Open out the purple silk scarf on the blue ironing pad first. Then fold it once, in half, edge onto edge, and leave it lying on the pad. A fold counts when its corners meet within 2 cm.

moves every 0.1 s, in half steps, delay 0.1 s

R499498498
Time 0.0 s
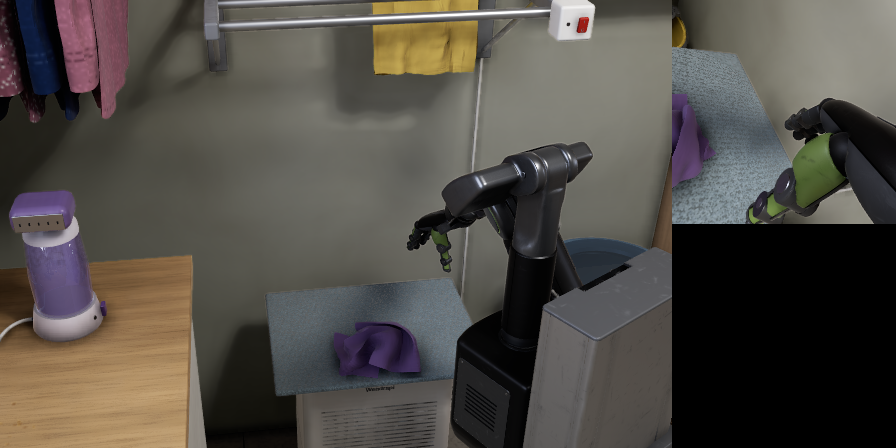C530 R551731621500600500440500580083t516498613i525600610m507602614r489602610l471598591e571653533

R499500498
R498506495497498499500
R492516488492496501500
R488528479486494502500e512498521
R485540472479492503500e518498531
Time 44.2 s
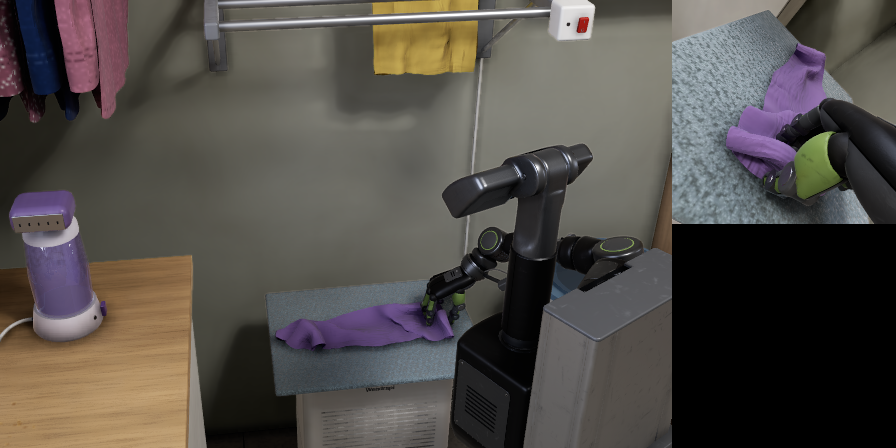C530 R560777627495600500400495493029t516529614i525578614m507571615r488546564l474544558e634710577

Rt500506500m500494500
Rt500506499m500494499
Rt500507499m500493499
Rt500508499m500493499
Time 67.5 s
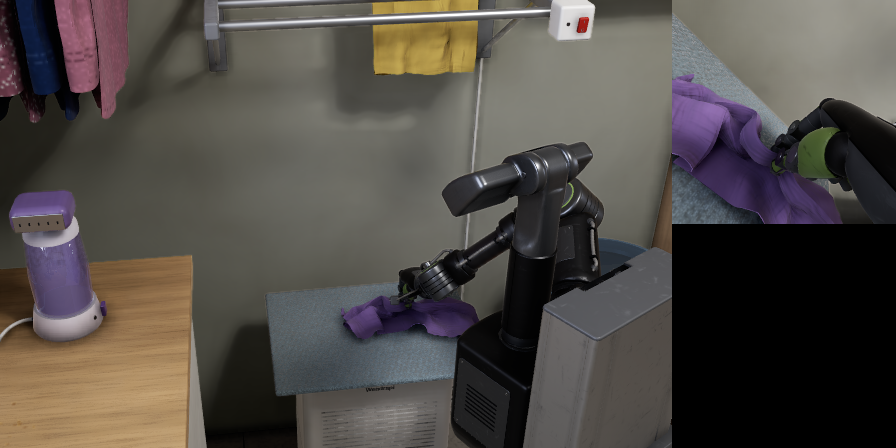C530 R541769632495597524480476595000t516545612i525558611m507555616r488548555l474546551e609681581

R501520482486500498500
hold
hold
hold
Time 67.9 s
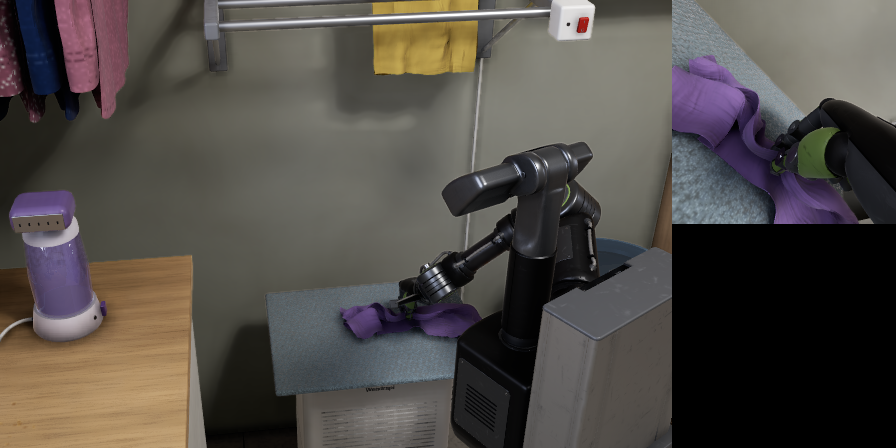C530 R542774628497599514480486597000t516545612i525558611m507555616r488548555l474546551e607682581

hold
hold
R502498499
R503500501
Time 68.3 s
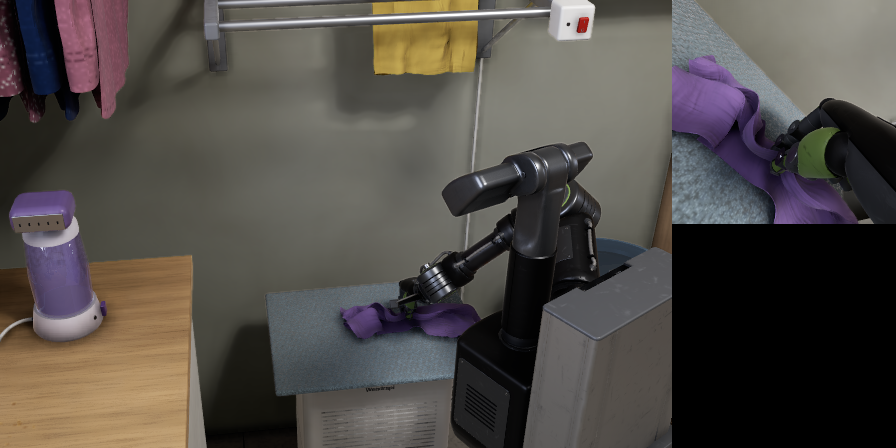C530 R542774628497599514480486597000t516545612i525558611m507555616r488548555l474546551e607682581

hold
hold
R499498498
hold
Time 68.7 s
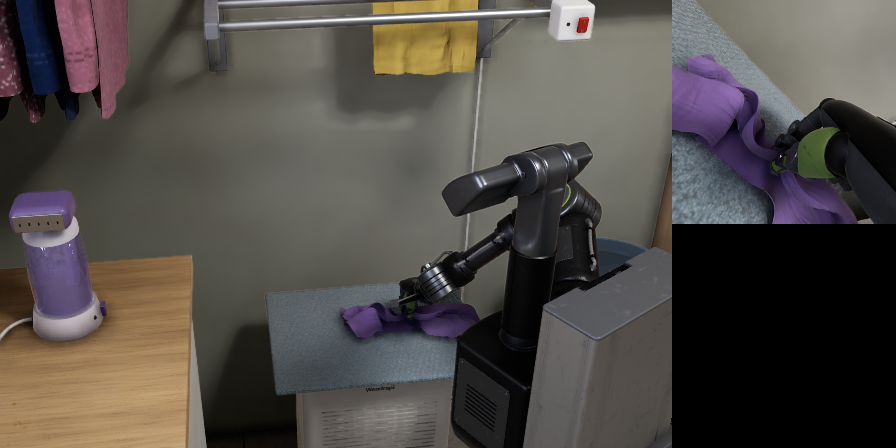C530 R542774628497599514480486597000t516545612i525558611m507555616r488548555l474546551e608682581

hold
hold
hold
hold
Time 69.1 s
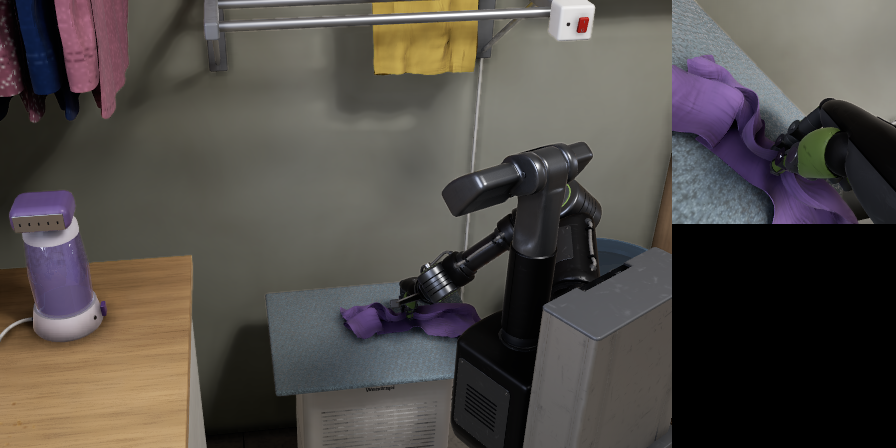C530 R542774628497599514480486597000t516545612i525558611m507555616r488548555l474546551e608682581

hold
R499498498t507539476
R499494498t505531483i499493498m497483490r500500501
R499492498t502511495i500506502m500504499r500498503l500499502
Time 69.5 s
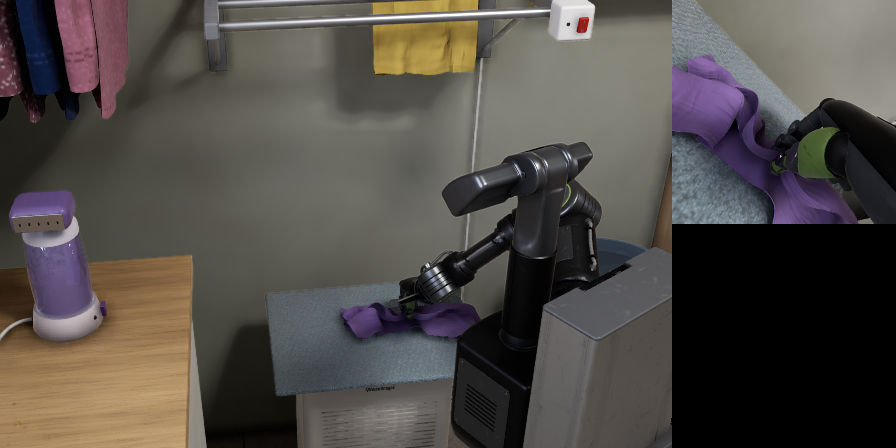C530 R542774628497599514480486597000t516545612i525558612m507555616r488548555l474546551e608682581

R500492500t500485501i501517502m500518499r500499505l500499504
R500494500t500479501i500519502m499520499r500499507
R499492498t499472501i500516501m499519498
R499488498t499483501i500508500m500510499r500500504l500499503
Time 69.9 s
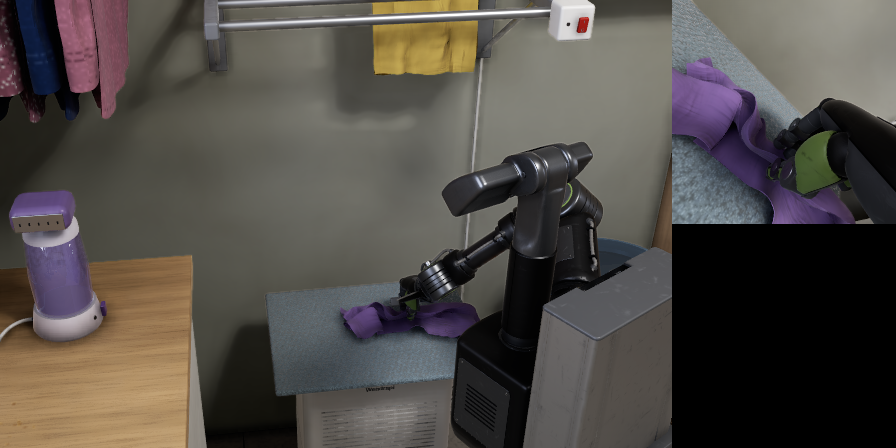C530 R542773628497599514480486597024t517533613i525573614m507572615r488546561l474545555e608681581

R499482498t500493500m500503499l500499503
R499468498
R499450498
R497436493
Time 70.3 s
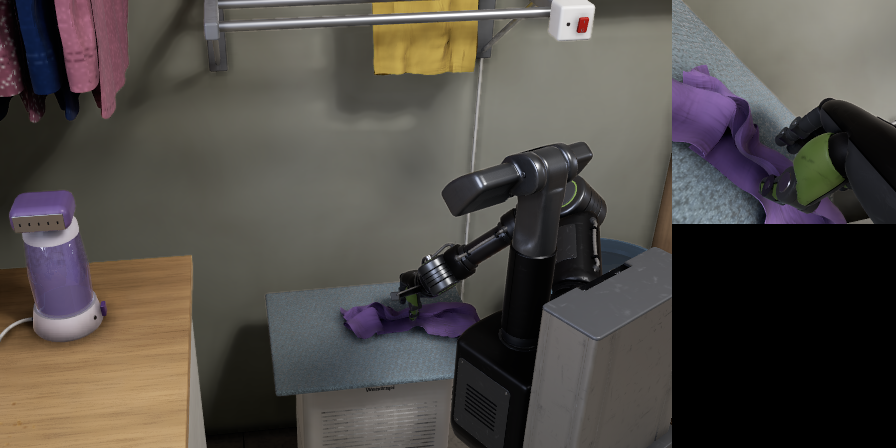C530 R542768628497599514480486597038t516522613i525575614m507578614r488546564l474544558e609680580

R491434484499498498500
R475442463497488499500
R460454441497478499500
R448462423497472499500
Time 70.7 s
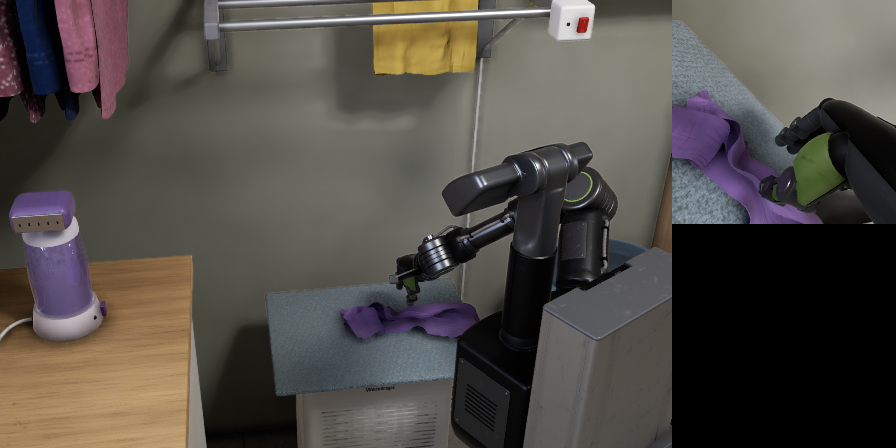C530 R540757625497599513477486596038t516522613i525575614m507578614r488546564l474544558e613674576

R442468414497472497500
R440470411497472497500e484482490
R443474416497472499500
R454478433497478499500
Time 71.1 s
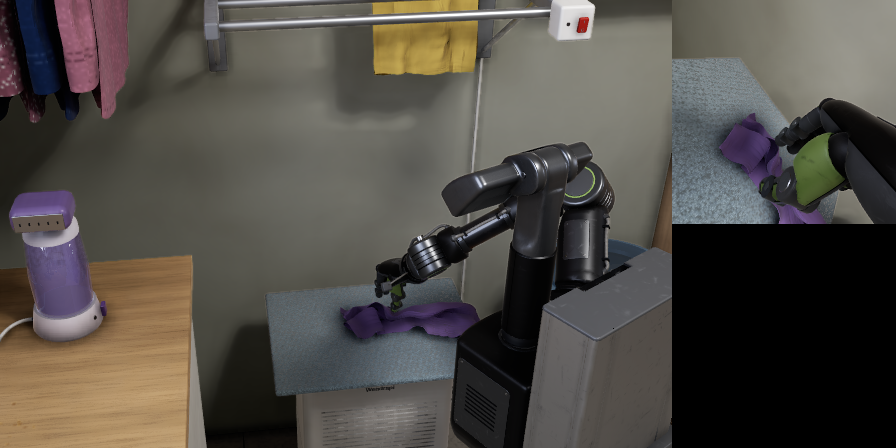C530 R527749606496599510456489589038t516522613i525575614m507578614r488546564l474544558e610669572

R467484451497484499500
R482490471498490501500
hold
hold
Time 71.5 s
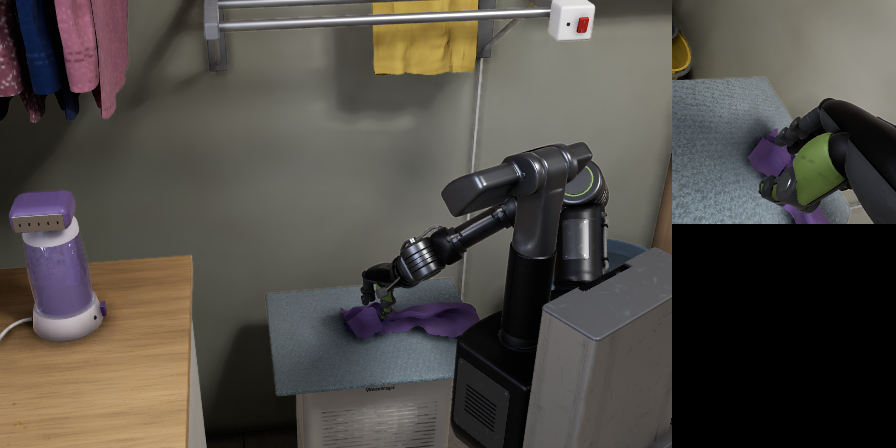C530 R522747597495599509447490584038t516522613i525575614m507578614r488546564l474544558e608667571

hold
R490510522499498498500t500502500i501498500m500498500
R479520547497494497500t500505500m500496500
R472530570496490495500
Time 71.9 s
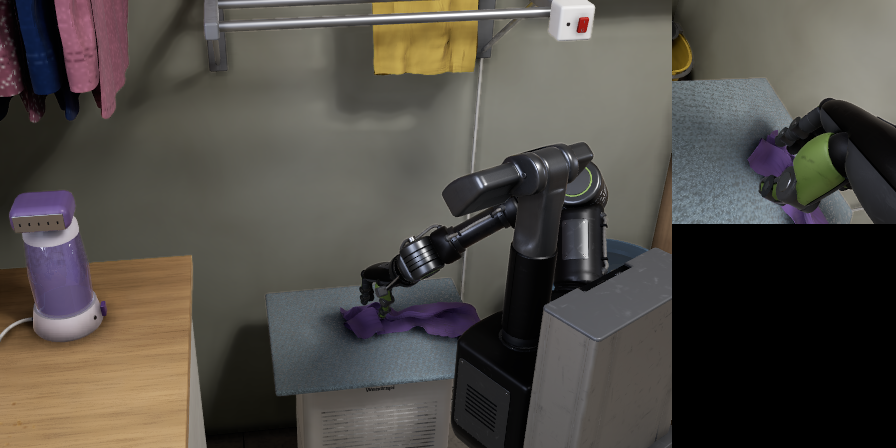C530 R521748600495600508446491584036t517523613i525573614m507577614r488546564l474544558e607667571

R469534582497486497500t500504500m500496500
R465536588497486497500i500498500m500499500
R464536591495486498500t501512497i499494499m500495499r500500498l500500499
R462536592497486497500t500501500i499500500m500500501r500499500l500500501e456556533
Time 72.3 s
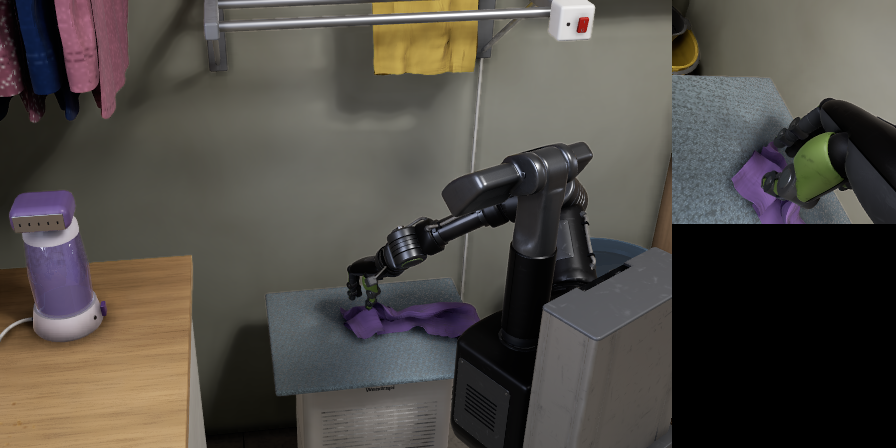C530 R514755616498600504439495579028t517527613i526571614m507573614r488546564l474544558e600673576

R462538592497486497500t500508498i500498500m500496500r500500499l500500499e456570535
R466546585497486497500t499495502i501504501m500501501r500500501l500500501
R469552578497488497500t499496501
R480562548499492498500i500503500
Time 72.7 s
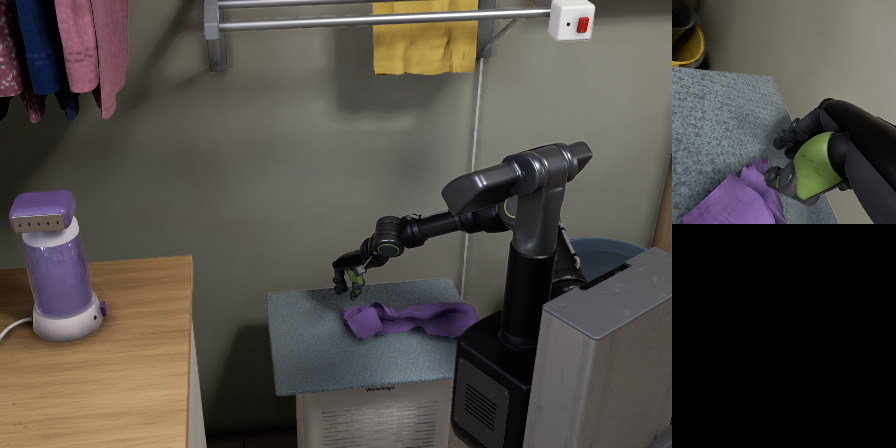C530 R507764634500600500431500572023t516531613i526570614m507571614r488546563l474544558e591686583

R490566522
R497558503
R500542500
R499522498
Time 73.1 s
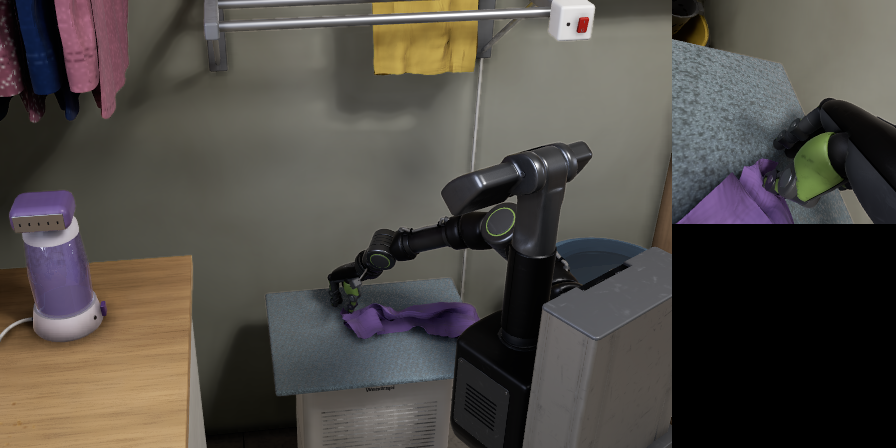C530 R505776639501600499429501571026t516528613i525569614m507572615r488546564l474544558e584697585

hold
hold
Rt501500500
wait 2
Rt501500501
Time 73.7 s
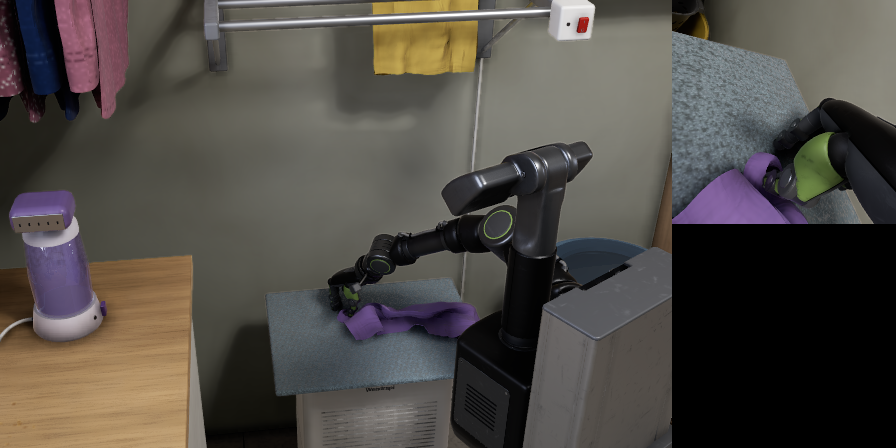C530 R505778639501600500429501571026t516528613i525569614m507572615r488546564l474544558e583698585

R498500496
hold
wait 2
Rt500505500i500497500m500497500
Rt500507500i500494500m500494500
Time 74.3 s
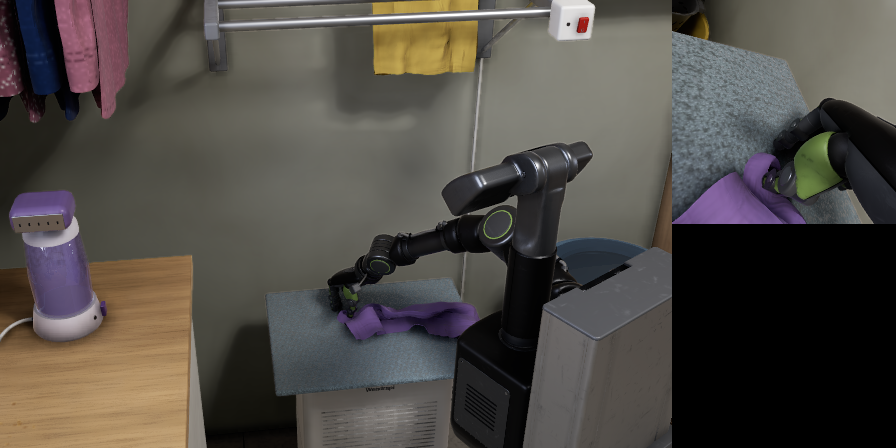C530 R505779639501600500429501571026t516528614i525569614m507572615r488546564l474544558e583698585

Rt500508499
Rt501509499i500495499m500494500
Rt501508499i501495499m500494500
Rt501507500i501496499m500494500
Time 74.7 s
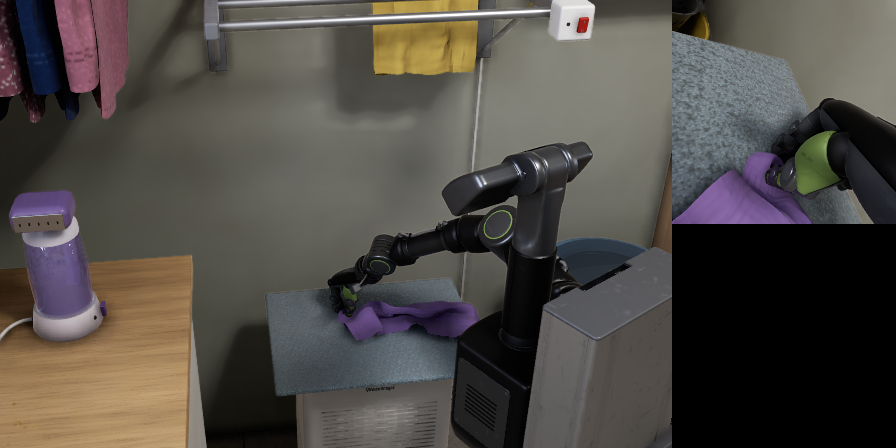C530 R505779639501600500429501571012t515534614i525561612m507565615r488546564l474544558e583698585

Rt501508500i500496499m500494500
Rt501503499i500495499m500494500
Rm500494500
Ri500495498m500493499
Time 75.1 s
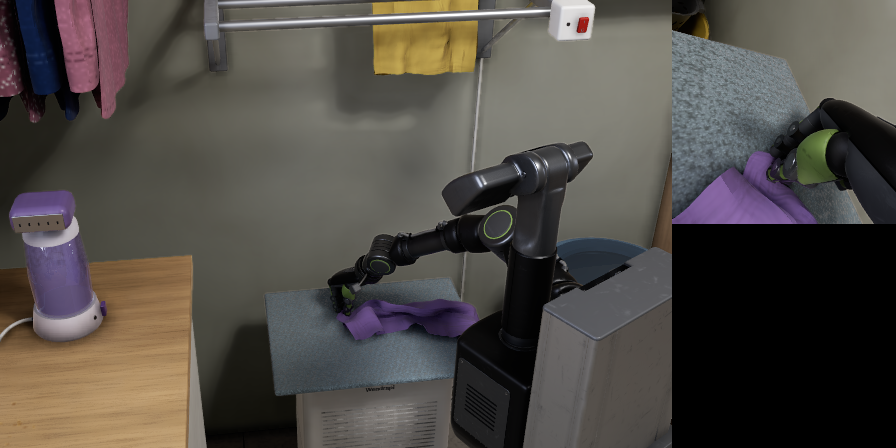C530 R505778639501600500429501571003t515537614i526556611m507558615r488546564l474544558e583698585

Rm500493499
Rt503519494i499495498m499492496r500500499l500500499
Rt505534485i497492496m498487492r500500497l500500498
Rt508542476i496488493m497484489l501500498
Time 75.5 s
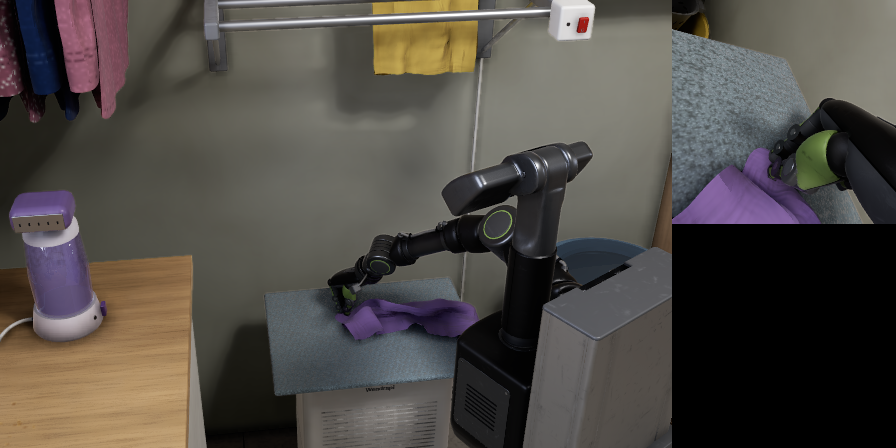C530 R505779639501600500429501571000t516539613i525549609m507551614r488546564l474544558e583698585

R500494500t507537477l501500498
R500484500i495488493r500500498l501500498
R500468500501500502500i495486492r500500498
R500450504t507534479i495485492r500500498l500500498
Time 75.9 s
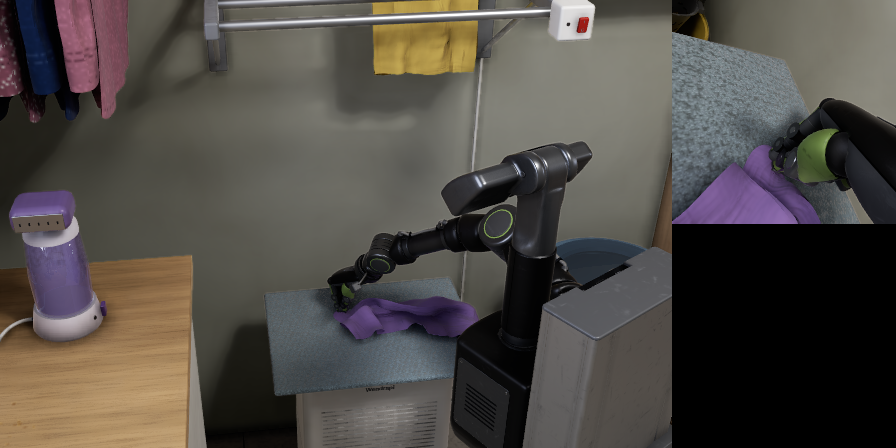C530 R505777639501600500429500571000t516547611i525551610m506549612r488546560l475544555e583698585

R501438508502500504500r500500498l500500498e521482502
R499432512504502505500r500500498l500500498e517478499
R498434514504504505500r500500498l500500498e514478496
R498440514503504503500t506532481i496488494m498488492r500500498e507482497
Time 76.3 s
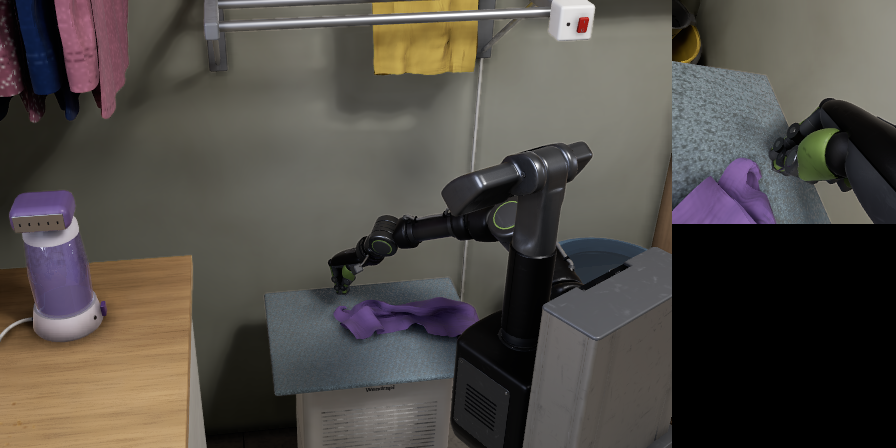C530 R505765641498600502430497571000t516548611i526552610m506549612r488546558l475544553e587694585

R499450513503504503500r500501498e505486498
R499470507t506532480i496487493l500501499e504492498
Rt505528485i496489495m499490494r500500498l500500499
R499498498t505519490i498493497m498494497r500500498l500500498
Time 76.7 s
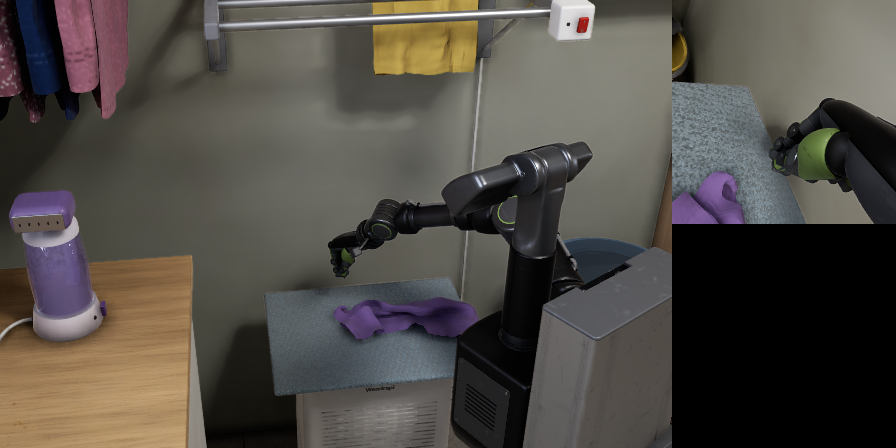C530 R505757644496600503432495573000t516548611i526552610m506549612r488547556l475544552e588690584

Rt504511495i499497499m498499500l500500498
Rt502501498i499501500m498503501r500501498
Rt501498500i500503501m497504502r499501500l500501501
Rt502499499r500500503l500501502
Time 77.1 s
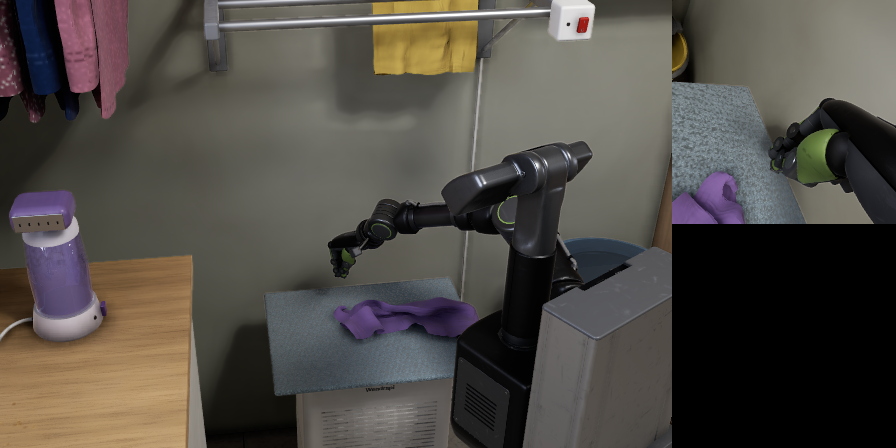C530 R505757644496600503432495573000t517546611i526553610m505551613r488547554l474544550e588691584

R514500492503504503500t502499500i502503501m499503502r500500503
R538504478509508505500t501496501i501506502m500506501r500498503l501499502
R563508465514514507500t500491501i502509502m501510500r500499504l500499503
R579514456515518509500t499491501i500510502m502511500r500499506l500499506e562446481
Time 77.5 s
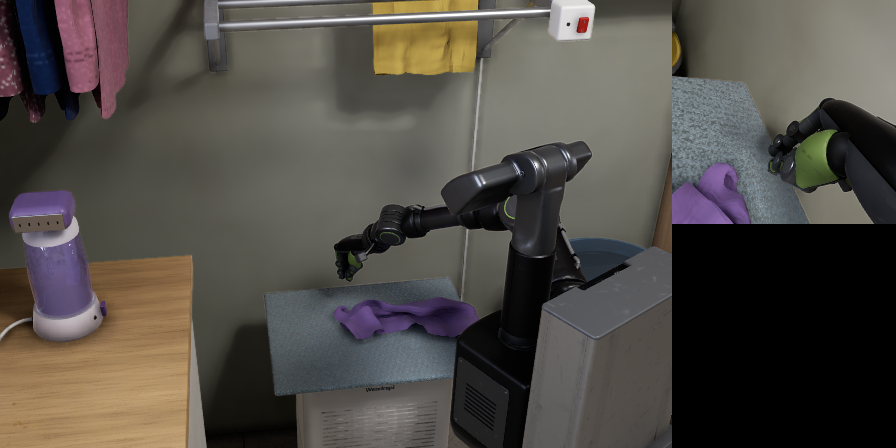C530 R510758642494600508435490575000t518542612i527558612m504556615r488546557l475544552e591687583

R585518451514518511500i499507501r500500505e585480490
R591520448515520513500r500500504
R589520449517520514500i499502500
R573524458516518510500
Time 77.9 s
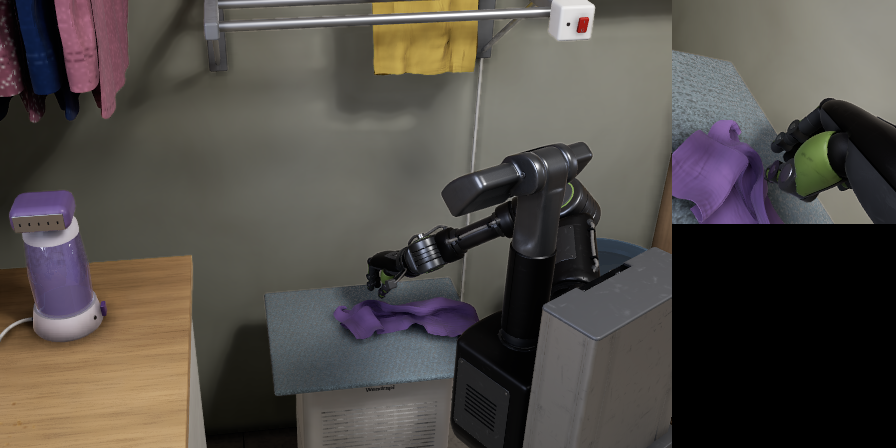C530 R527762632488597519446477581013t518535613i526563613m506566615r488546563l474544558e608682581

R550532471512514508500t499500500m501499499
R528546485t499501501i500503501
R513552494
R504548498
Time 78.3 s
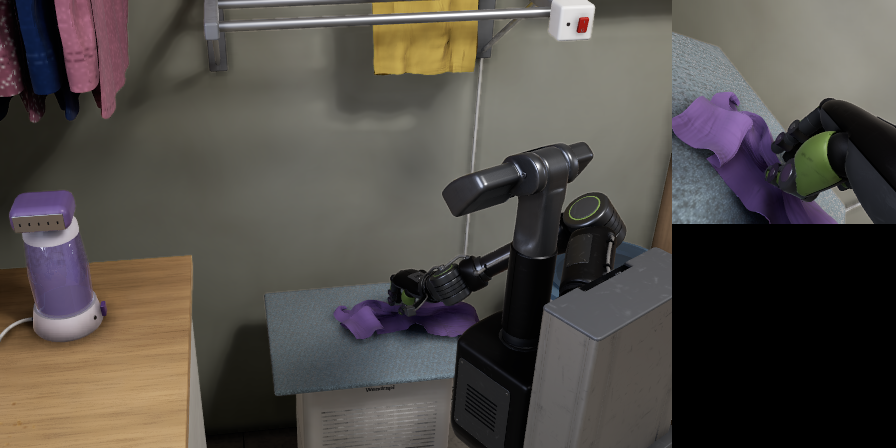C530 R536768627485595527454469583013t517535613i526563613m507565614r488546564l474544558e620690581

R493540494500498500500e490530511
R480534485496496502500e515566509
R493522494498500501500e543600498
R516508510502504499500e548578489
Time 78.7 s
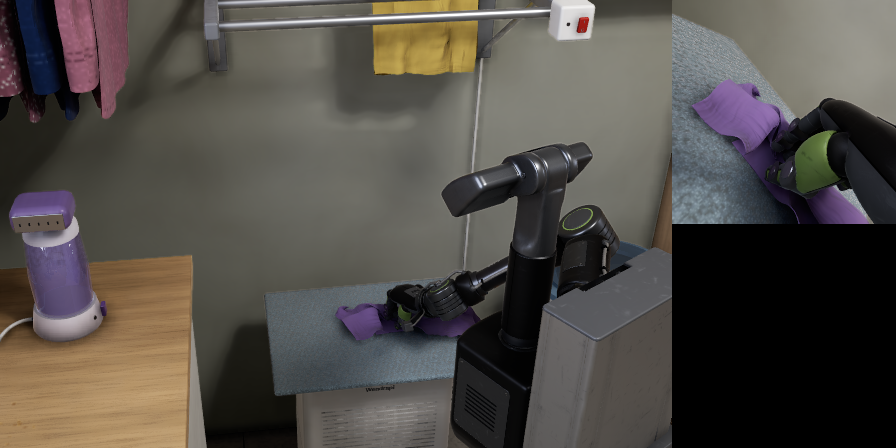C530 R534777626484595526452469583013t517536614i526565613m507564614r488546564l474544558e619698583

R520500515e533538490
hold
Rt499499500
Rt499498500
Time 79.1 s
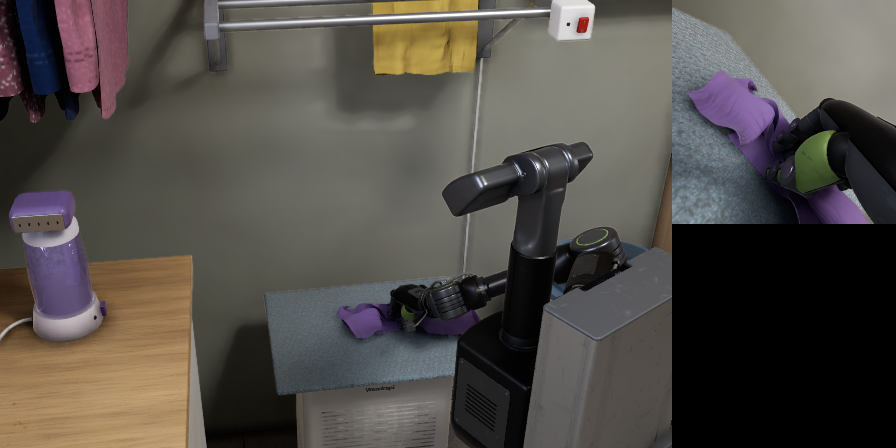C530 R536778627485595527454469583012t517536613i526565613m507564614r488546564l474544558e626708582

hold
Rt499498500
hold
Rt498498500
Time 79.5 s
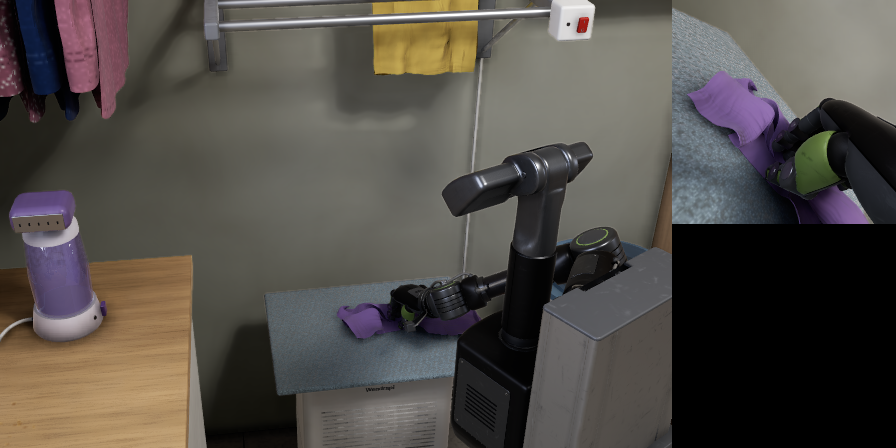C530 R536778627485595527454469583013t517536613i526565613m507564614r488546564l474544558e626708582

hold
Rt499501500
Rt501507498i499498500m500497499r500500499l500500499
Rt502512496i499496499m500495498r500500497l500500498
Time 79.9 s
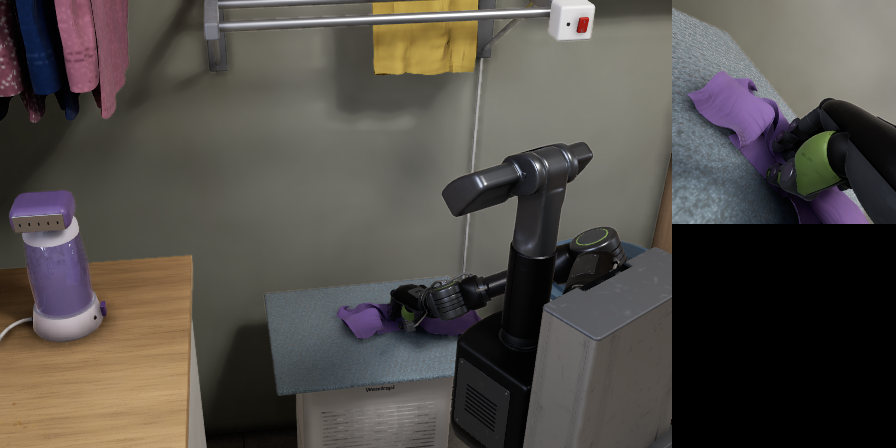C530 R536778627485595527454469583013t516536613i526565613m507564614r488546564l474544558e626708582

Rt502512496i499495499m500494498
R499498498t499494502i501502500m500503501r500500501l500500501
Ri501505501
hold
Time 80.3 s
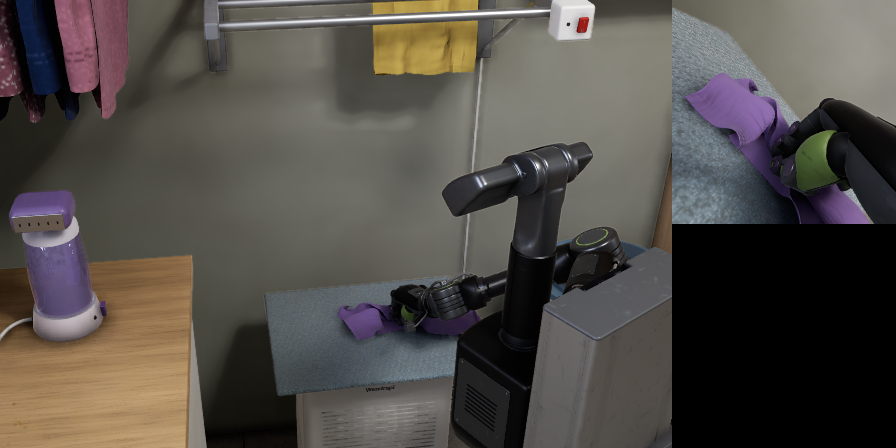C530 R536778628485595527454469583000t517545610i525560612m507560613r488546562l474544556e626708582

Rt500496501
hold
hold
Rt500498500
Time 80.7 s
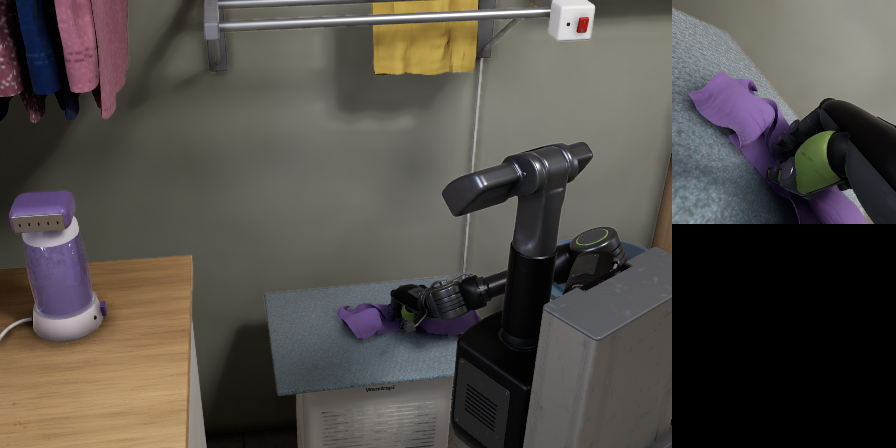C530 R536778627485595527454469583011t516536613i525563613m507565614r488546564l474544558e626708582

R500492500497500497500t500493500i500506501m500504500
R500480500490500492500t500486500i500511501m500510500
R502466499482496489500t500482500i500516501m500515500
R507458492479488488500i500514500m500514500
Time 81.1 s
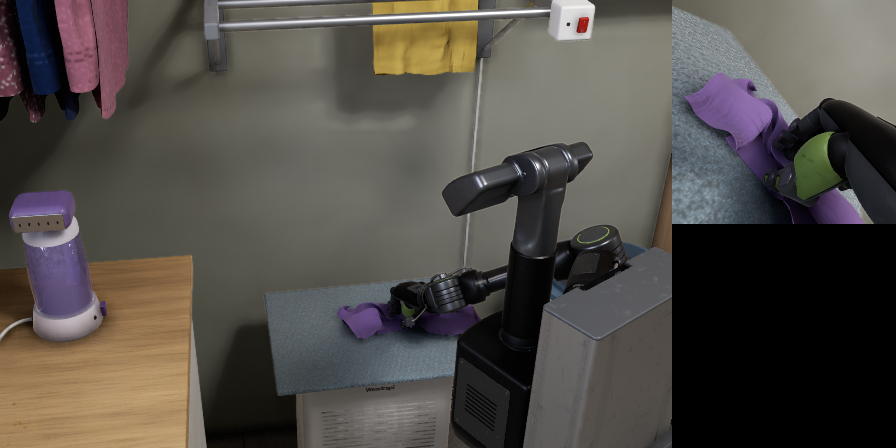C530 R537776628488597523453475584027t516527613i525570614m507571614r488546564l474544558e626707582

R516456486480480485500t500493500
R521460478483472486500
R524466476483468488500m500501500
R530470478483466488500
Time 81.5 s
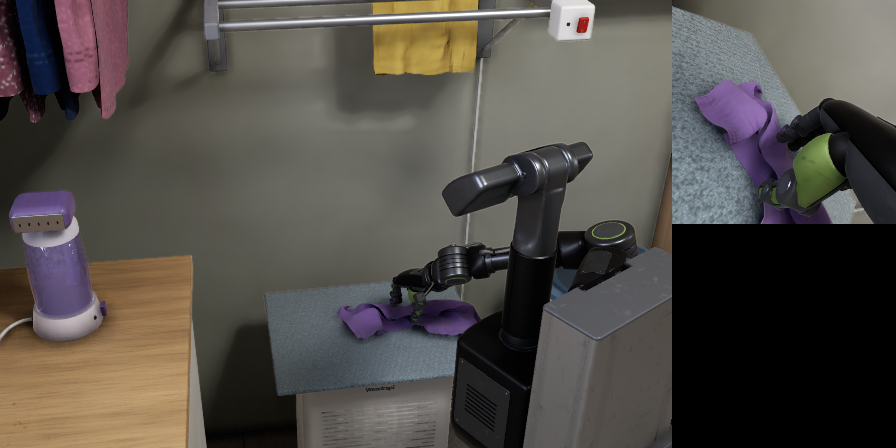C530 R540767624495600508439491578047t516518613i525580614m507583614r488546564l474544558e630703579

R536474482487464491500
R543476487494462496500
R551480490500460500500
R555482495501460502500
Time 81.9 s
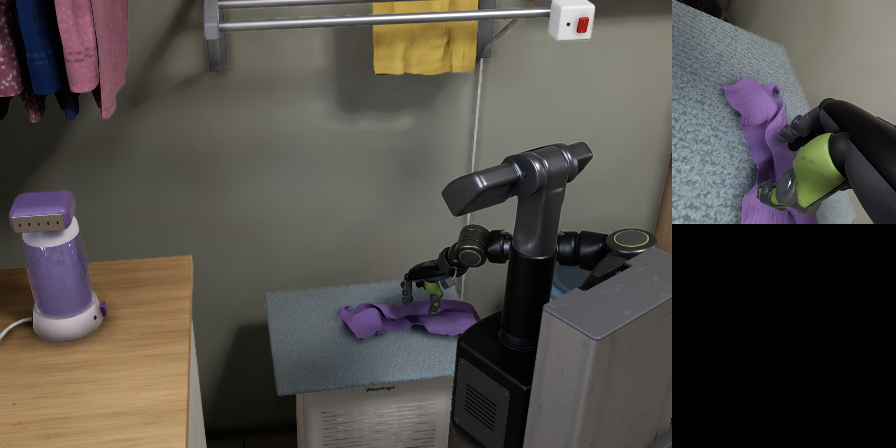C530 R548762621499600501421499561048t516517613i525580614m507583614r488546564l474544558e638705574

R556486497500460500500
R556486499502460499500
R554486498503460501500
R552486499501462502500
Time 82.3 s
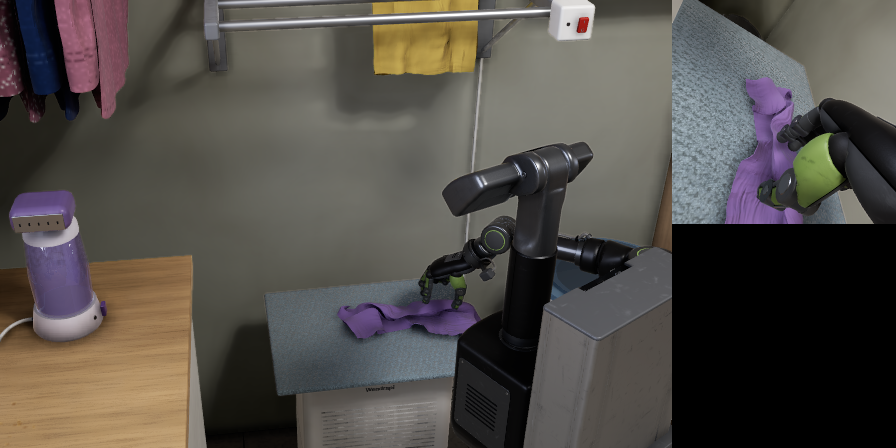C530 R560760621498600501407497537048t516517613i525580614m507583614r488546564l474544558e646710567

R546488499501466502500
R537490499500472500500
R525492497500482500500
hold
